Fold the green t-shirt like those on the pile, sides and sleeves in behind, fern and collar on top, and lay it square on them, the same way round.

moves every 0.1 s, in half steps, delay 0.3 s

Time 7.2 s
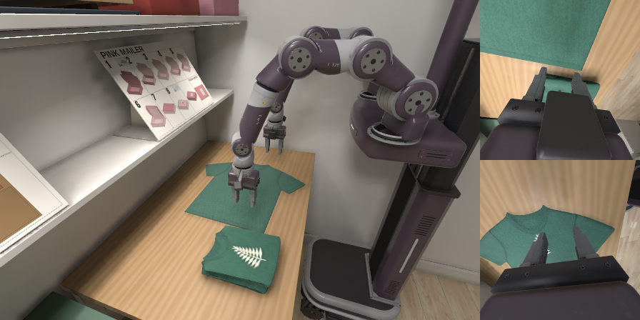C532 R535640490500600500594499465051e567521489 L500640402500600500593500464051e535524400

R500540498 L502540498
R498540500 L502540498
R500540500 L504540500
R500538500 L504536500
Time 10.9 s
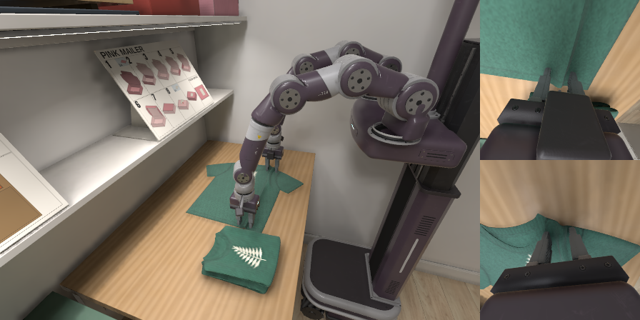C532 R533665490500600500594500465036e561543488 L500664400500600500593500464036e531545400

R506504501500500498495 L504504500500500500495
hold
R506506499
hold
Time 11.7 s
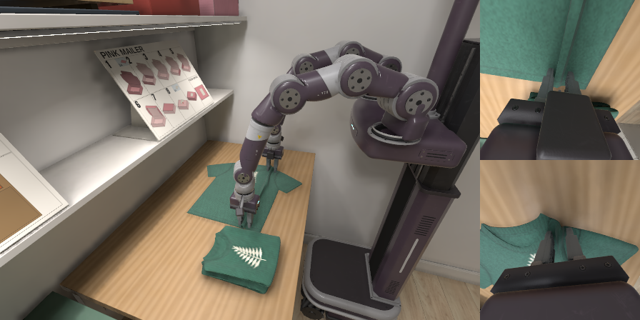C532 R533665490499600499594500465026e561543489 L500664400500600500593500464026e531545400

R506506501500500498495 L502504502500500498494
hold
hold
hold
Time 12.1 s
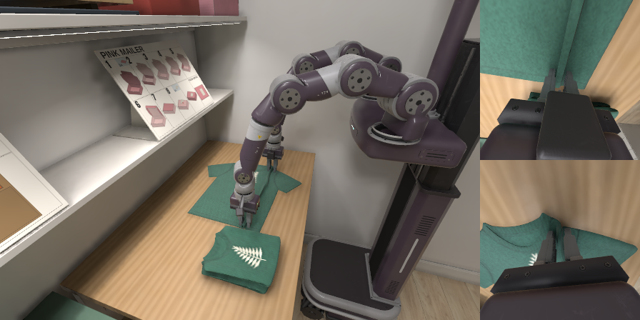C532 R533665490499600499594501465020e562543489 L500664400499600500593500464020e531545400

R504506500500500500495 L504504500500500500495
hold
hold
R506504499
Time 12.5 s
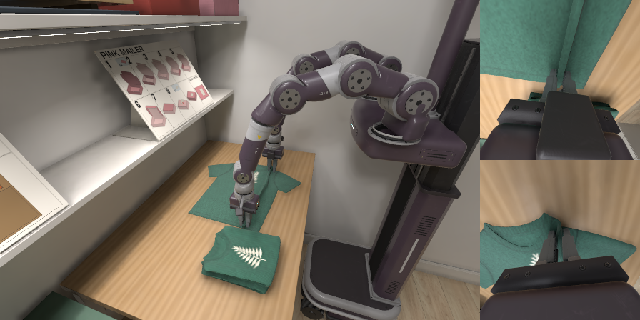C532 R534665490499600499594501465015e561543489 L500664400500600500593500464015e531545400

R506504501500500498496 L504504502500500500496
hold
R504506500
hold
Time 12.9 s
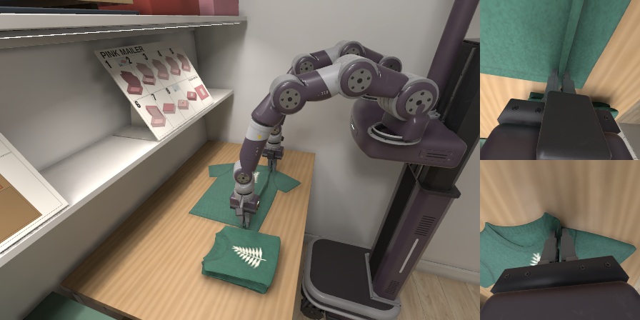C532 R534665490499600500594501465011e562543489 L500664400500600500593500464011e531545400

L502506500
hold
L502504502
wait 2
R504504502
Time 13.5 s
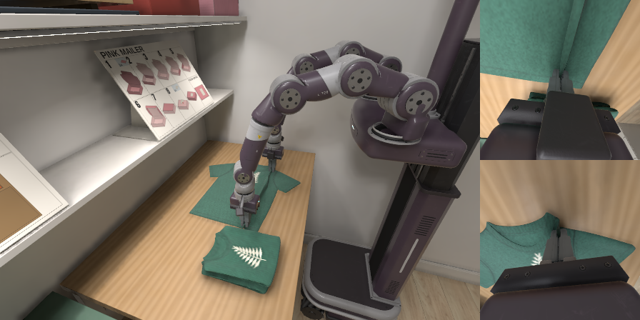C532 R534665490499600500594501465005e561543489 L500664400500600500593500464006e531545400

hold
R504506500
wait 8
R504504502
hold
R504506500
hold
L502504500
hold
hold
hold
hold
hold
R504504502
hold
R504506500
hold
hold
hold
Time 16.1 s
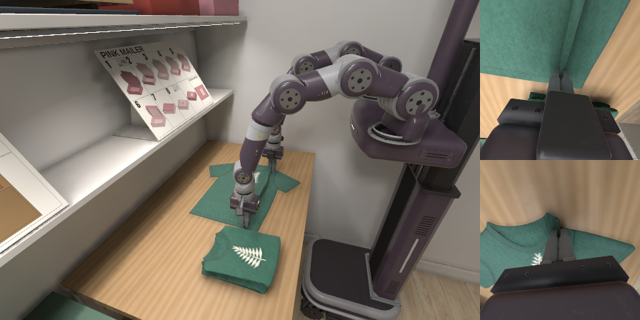C532 R534665490499600500594500465005e561543489 L500664400500600500593500464006e531545400

hold
hold
hold
hold
R504504502
hold
R504506500
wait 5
R504504500
hold
hold
R504506500
hold
hold
hold
hold
R504504502 L502506500
hold
R504506500
hold
L502504500
hold
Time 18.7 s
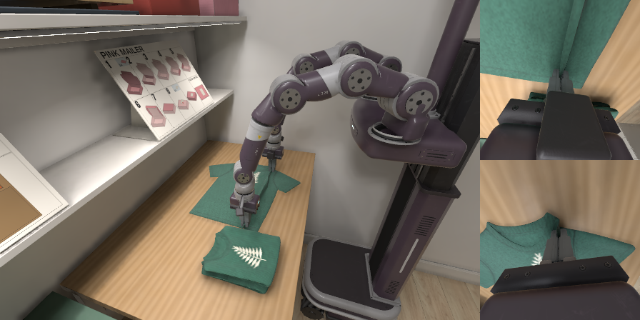C532 R534665490499600500594500465005e561543489 L500664400500600500593500464006e531545400

hold
R504502500 L502502500
R506498499 L502498500
R506492499 L502490500
R506482499 L504482500
R504472502 L506474499
R506468501500502500500 L506468501
R506466499 L504462502
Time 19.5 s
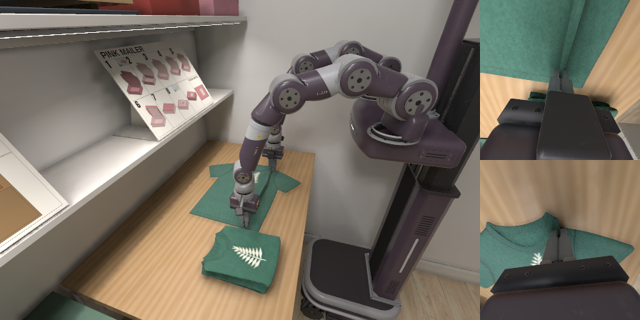C532 R534664489500600500594500465005e562542488 L500663400500600500593500464005e531544400

R508462499 L506460499
R508458499 L508456497
R510458499 L510456499
R512456499500500498500 L510456499500498498500
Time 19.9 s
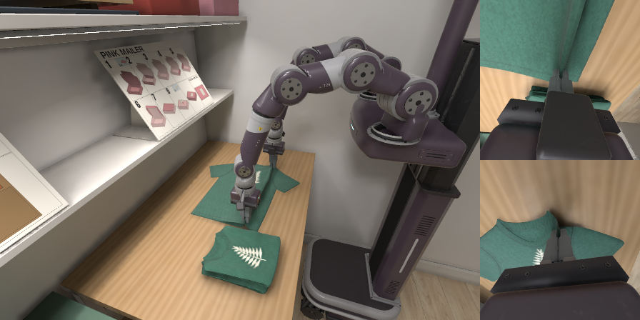C532 R535658489499600500594500465005e563536488 L501657400500600500593500464005e532538400

R514456499 L512456499
R514456499 L514456497
R516456499 L516454497
R518456498 L518454496
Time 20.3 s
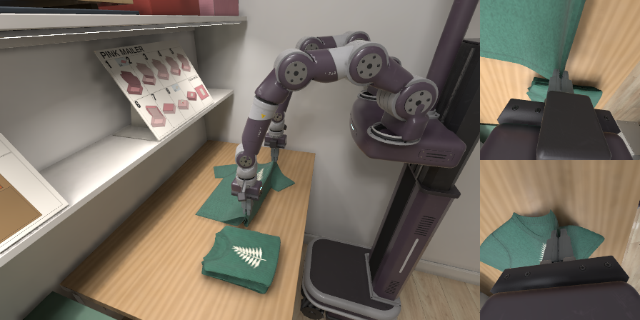C532 R536648489500600500593500465005e565527488 L502647400500600500594500465005e534528399

R520456496 L520456496
R522456496 L522456496
R522458496 L522456496
R524460496 L524458496
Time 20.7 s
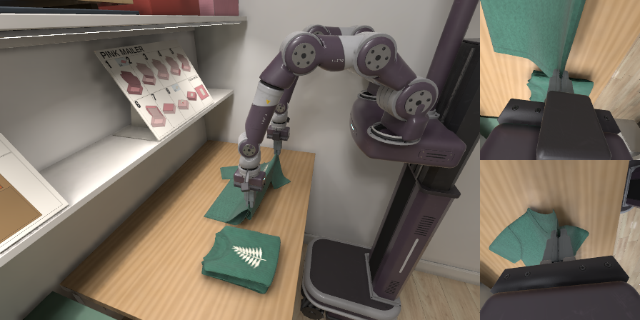C532 R539639488500600500593500465005e569518488 L506638399500600500594500465005e537519399

R524460496 L524458496
R526458496 L526458496
R526458496 L526458494
R526460496 L528458493
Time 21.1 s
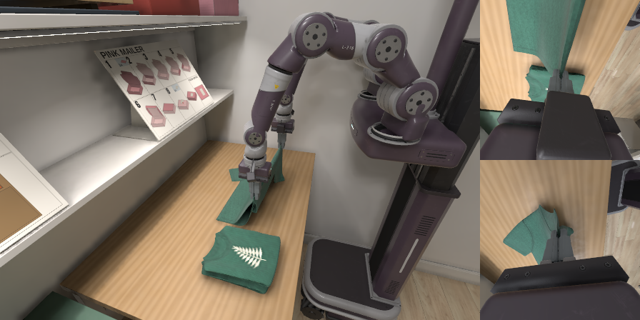C532 R544630487500600500594500465005e574509487 L510628398500600500594500465005e542510398

R526460496 L528458495
R526458496 L526458496
R526458496 L526458494
R526460496 L526458494
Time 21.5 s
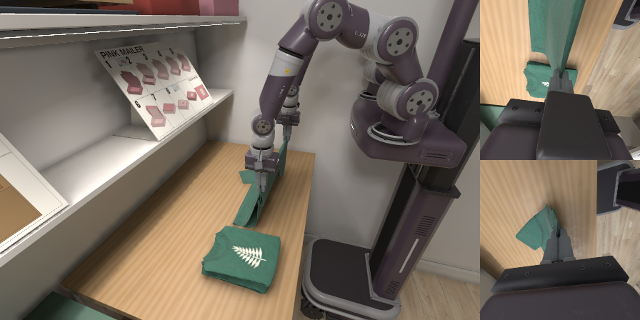C532 R549621486500600500593500464005e580500486 L516619397500600500594500465005e548501397

R526460496 L526458496
R524460496 L526458496
R524460496 L526458494
R526460496 L526458494
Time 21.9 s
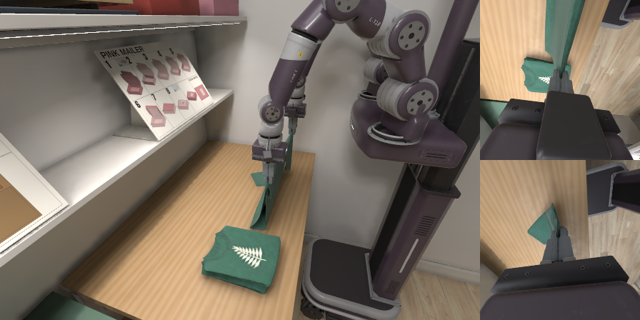C532 R554611485500600500594500465005e587492486 L521610395500600500594500465005e556493396

R526460496 L526458496
R526460496 L528458495
R526460496 L528460493
R526460496 L528460493
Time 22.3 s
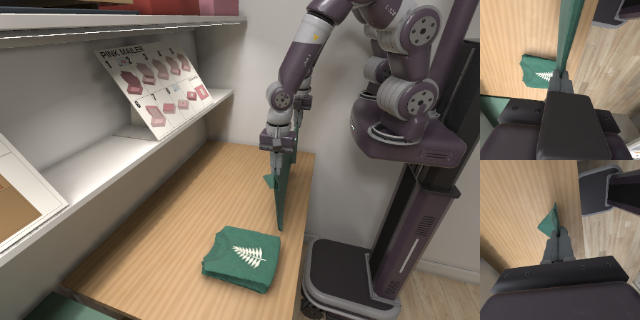C532 R559603484500600500593500464005e595486485 L526602394500600500594500465005e564486396

R528462495 L528460495
R526466496 L526462496
R524466496 L524464494
R522470496 L522470494
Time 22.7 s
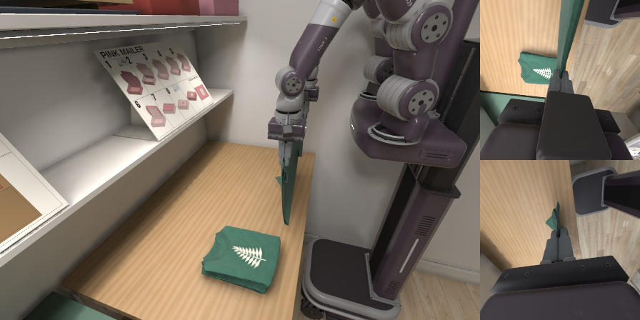C532 R564594482500600500593500464005e605480485 L532593393500600500594500465005e573480396

R518474496 L520472496
R516478497 L518478496
R514482499 L514482497
R510488499 L510488499
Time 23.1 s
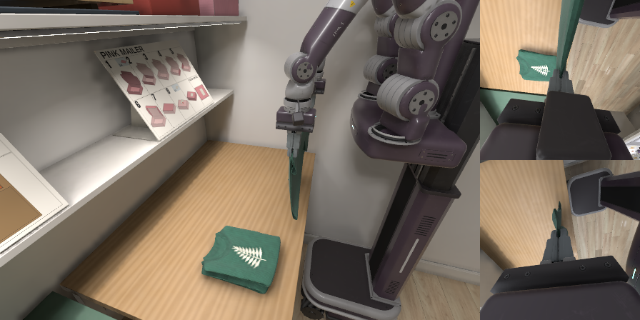C532 R569587481500600500593500465005e614476485 L537585391500600500594500465005e582476396

R506492499 L506492499
hold
hold
hold
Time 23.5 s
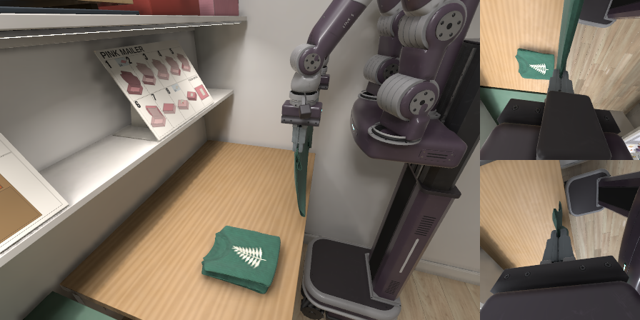C532 R572583481500600500593500464005e619474486 L540582391500600500594500465005e587474396

hold
hold
hold
hold
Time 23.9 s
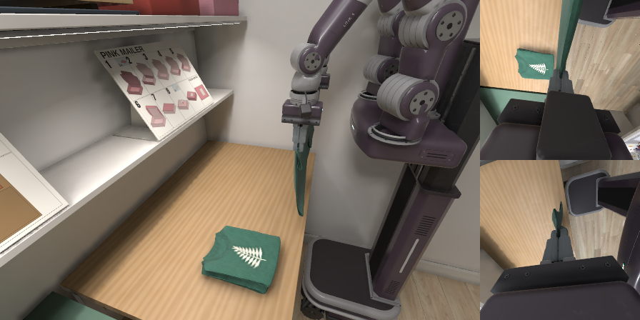C532 R572582481500600500593500464005e619474486 L540581391501600500594499465005e587474396

hold
hold
hold
hold
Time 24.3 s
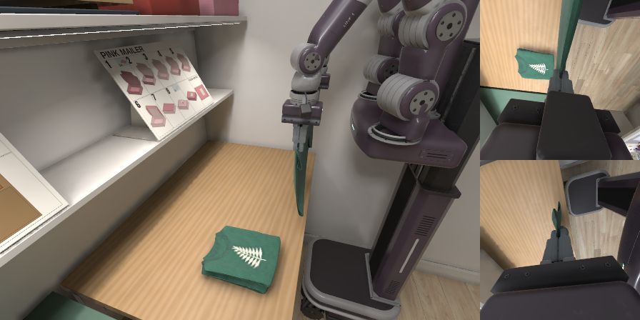C532 R572582481500600500593500464005e619474486 L540581391501600500594499465005e587474396

hold
hold
hold
hold
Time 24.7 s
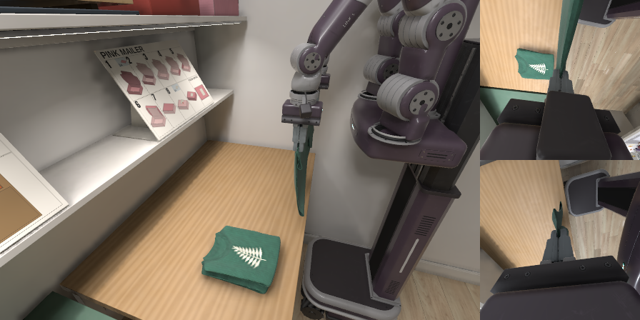C532 R572583481500600500593500464005e619474486 L540581391501600500594499465005e587474396

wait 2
R498502502 L500500502
R496504502 L496504502
R492510503 L492510503
R486516505 L488516505
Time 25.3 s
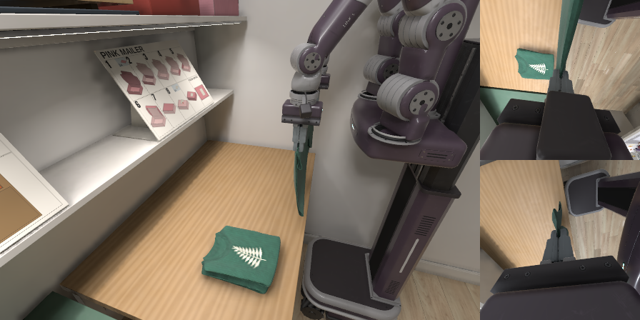C532 R572583481500600500593500464005e619474486 L540582391501600500594499465005e587474396

R483522508 L485520507500502502500
R481526510 L481524508
R479528510 L479528508
R477528508 L479530510
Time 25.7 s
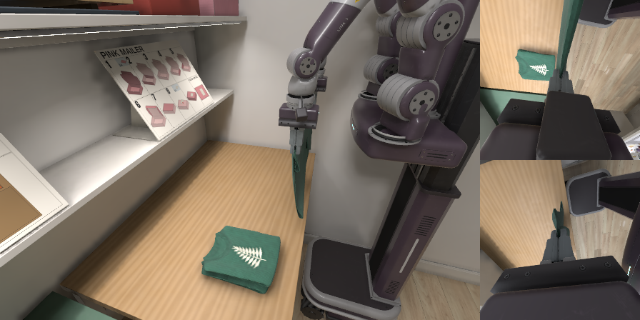C532 R569586481500600500593499465005e615475485 L538585391501600500594499465005e584476396

R475528508502500502500 L477530510
R475530510 L477528508
R475530510 L477528508
R475528510 L477528510
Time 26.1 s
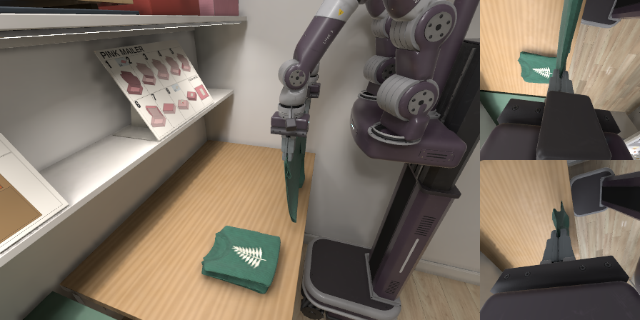C532 R564592483501600500594499465005e607479486 L533591393500600500593499464005e576479396

R475528510 L477528510
R475528510 L477530510
R475528510 L475528510
R475528510 L475528510
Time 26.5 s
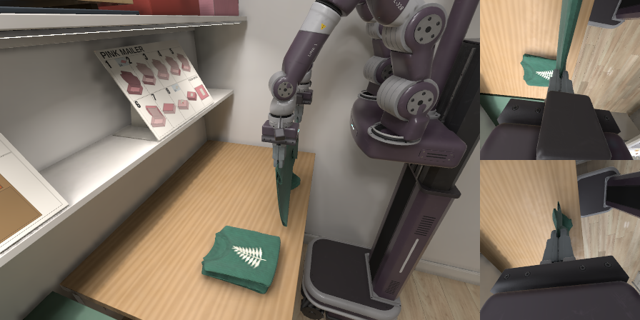C532 R558599485501600500594499465005e598484486 L527598395500600500593499464005e567484397

R475528510 L475528510
R475528510 L475528510
R475528510 L477528510
R475528510 L477526510
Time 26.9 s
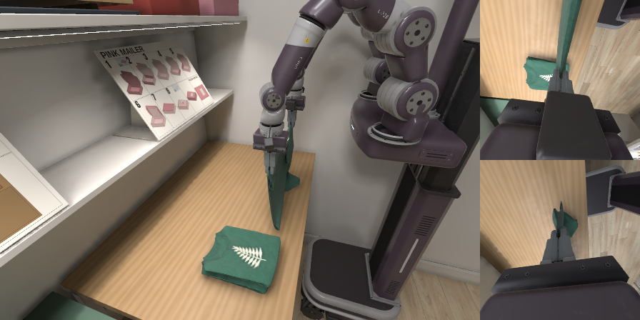C532 R552606488501600500593499465005e590489487 L521605397501600500593499464005e560489398

R475528510 L475526510
R475528510 L475528510
R475526510 L475528510
R475526510 L475526510
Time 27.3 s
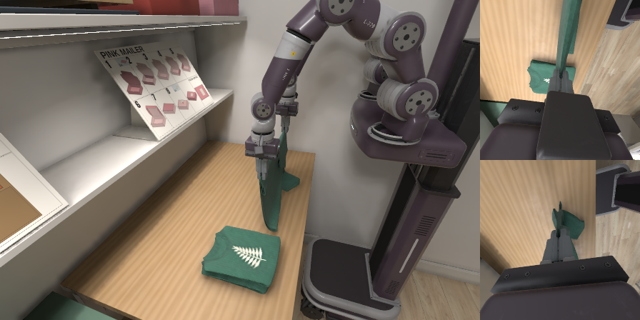C532 R545613490501600500594500465005e583495488 L515611400500600500593500464005e553495399

R475528510 L475526510
R475526510 L475526510
R475526510 L475528510
R473528511 L475528510
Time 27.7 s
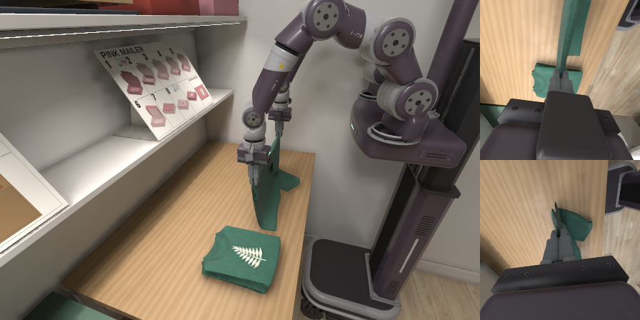C532 R539619492501600500594499465005e577502490 L508618402500600500593500464005e547502400

R475528510 L475528510
R475526510 L475526510
R475526510 L475526510
R475526510 L477526510
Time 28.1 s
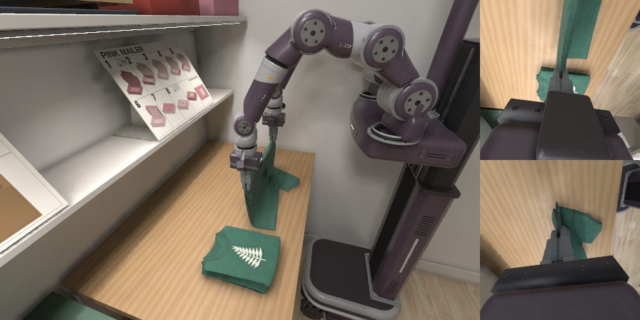C532 R533626494501600500593500465005e572509491 L502624404501600500593499464005e542510401

R475528510 L477528510
R475528510 L475528510
R473526511 L475528510
R473526511 L475526510
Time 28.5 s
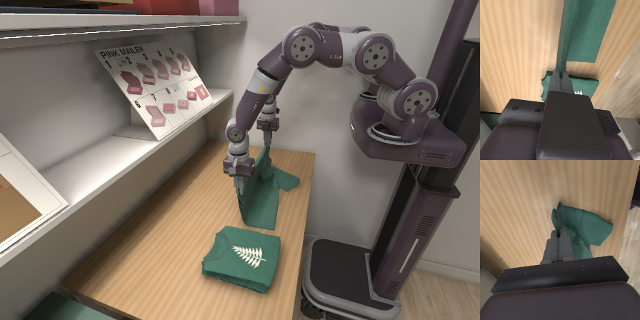C532 R527632496501600500594500465005e568517492 L496631406500600500593499464005e538517403

R477528510 L475526510
R475528510 L477526510
R475528510 L477528510
R475528510 L475528510
